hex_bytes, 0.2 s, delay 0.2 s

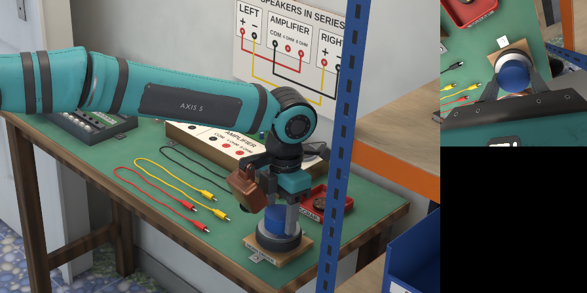R 129 809 1126, -1 100 0, 54 0 -84, 57. Camera 875, 1 50 87, 100 -2 0

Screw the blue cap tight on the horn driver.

8017FB7FD7FD7FD5CF5F4
